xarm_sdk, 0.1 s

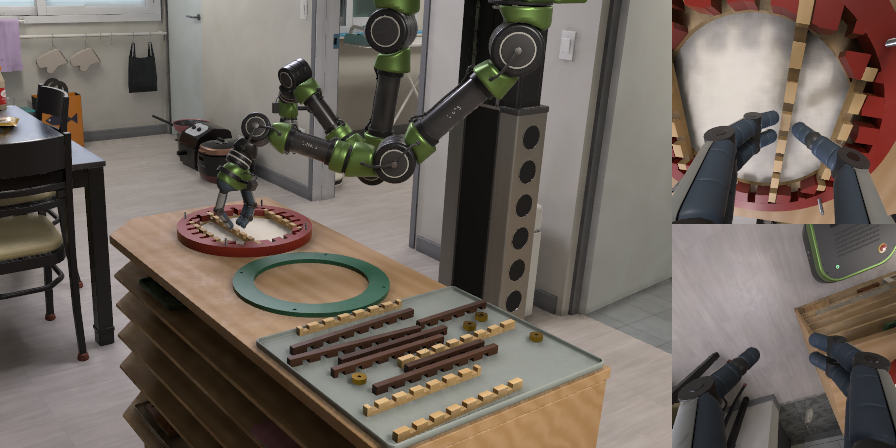R 219 -521 968, 0 0 -100, 27 96 0, 54, tips 0 -36 145, 12 35 147, -12 35 147. L 576 -195 882, -5 -2 -100, 100 4 -5, 14, tips 0 17 145, 12 -14 147, -12 -14 146. Base. Camera 1503 1486 1527, -56 -76 -32, -81 58 3
right.set_servo_cartesian([219.2, -521.2, 967.7, 179.8, 0.0, 164.3])
right.set_gripper_position(363)
right.move_thumb(0.0, -35.7, 145.4)
right.move_index(11.5, 35.3, 146.8)
right.move_middle(-11.5, 35.3, 146.8)
left.set_servo_cartesian([575.8, -194.6, 881.9, -177.3, 0.9, 92.2])
left.set_gripper_position(98)
left.move_thumb(0.0, 17.4, 145.3)
left.move_index(11.5, -13.9, 146.6)
left.move_middle(-11.5, -14.5, 146.4)
base.move(0.0, 0.0, 0.0)

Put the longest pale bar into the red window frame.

right.set_servo_cartesian([219.1, -521.0, 967.9, 179.9, 0.0, 164.3])
right.set_gripper_position(361)
right.move_thumb(0.0, -35.6, 145.1)
right.move_index(11.5, 35.1, 146.1)
right.move_middle(-11.5, 35.1, 146.1)
left.set_servo_cartesian([572.3, -160.8, 909.3, -177.3, 0.8, 96.5])
left.set_gripper_position(113)
left.move_thumb(0.0, 17.5, 145.2)
left.move_index(11.5, -16.8, 146.8)
left.move_middle(-11.5, -15.9, 146.6)
